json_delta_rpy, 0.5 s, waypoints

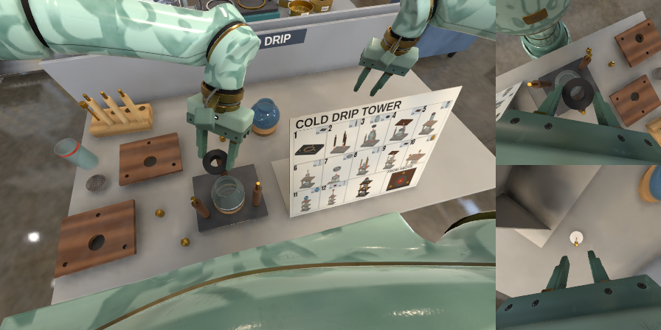R 510 -458 902, 0 1 -100, 61 80 1, 36. L 364 1 940, -31 26 -91, 64 77 1, 57. Base. Camera 152 -16 1294, 45 -11 -89, -24 -97 0

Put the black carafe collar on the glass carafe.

{"right": {"position": {"x": 3.1, "y": -11.8, "z": -66.8}, "rotation": {"roll": -0.3, "pitch": 0.2, "yaw": 1.4}}, "left": {"position": {"x": -26.9, "y": -7.2, "z": -54.3}, "rotation": {"roll": 0.1, "pitch": 0.5, "yaw": 18.2}, "grip": 0.44}, "base": {"forward": 0.0, "left": 0.1, "turn_left": 0.0}}
